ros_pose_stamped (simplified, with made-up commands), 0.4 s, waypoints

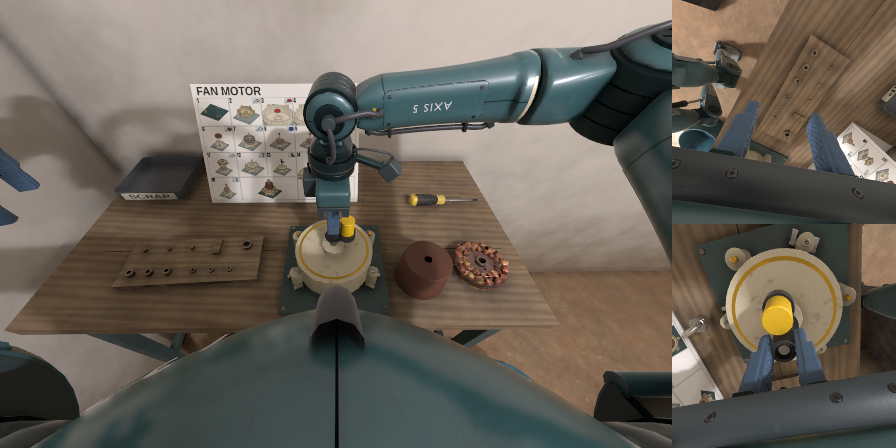R 394 6 155, -1 0 -100, -100 -2 1, 22. L 311 389 295, 1 1 -100, 94 34 1, 51. Base. Head 0 50. Camera 107 0 491, 64 0 -77, 0 -100 0
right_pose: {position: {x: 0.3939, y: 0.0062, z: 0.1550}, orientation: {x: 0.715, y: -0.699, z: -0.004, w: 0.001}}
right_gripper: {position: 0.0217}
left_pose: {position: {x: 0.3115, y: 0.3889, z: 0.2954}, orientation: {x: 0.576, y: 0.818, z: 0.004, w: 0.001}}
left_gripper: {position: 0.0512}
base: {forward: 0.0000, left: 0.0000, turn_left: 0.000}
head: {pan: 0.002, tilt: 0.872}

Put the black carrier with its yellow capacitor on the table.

right_pose: {position: {x: 0.4067, y: -0.0157, z: 0.2289}, orientation: {x: 0.715, y: -0.699, z: -0.004, w: -0.005}}
right_gripper: {position: 0.0003}
left_pose: {position: {x: 0.3109, y: 0.3889, z: 0.2956}, orientation: {x: 0.576, y: 0.818, z: 0.004, w: 0.001}}
